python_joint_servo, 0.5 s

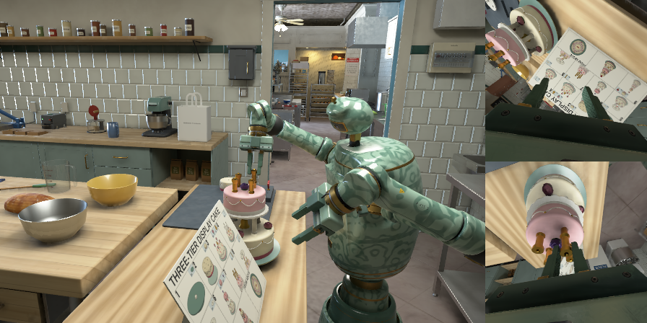R joints 124 10 -80 86 142 -98 31, 458 79 306, 8 38 -92, -99 17 -1, 22. L joints 107 116 -67 123 148 -86 40, 358 433 271, 59 -42 -69, 9 89 -46, 65. Torso joints 260. Base. Camera 488 1198 637, 1 -97 -26, -100 -1 1
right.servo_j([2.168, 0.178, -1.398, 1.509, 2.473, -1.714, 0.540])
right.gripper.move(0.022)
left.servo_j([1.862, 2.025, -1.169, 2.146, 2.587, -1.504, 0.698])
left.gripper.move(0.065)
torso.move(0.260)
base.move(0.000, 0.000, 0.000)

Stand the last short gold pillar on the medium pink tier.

right.servo_j([2.131, 0.190, -1.408, 1.554, 2.422, -1.678, 0.543])
right.gripper.move(0.036)
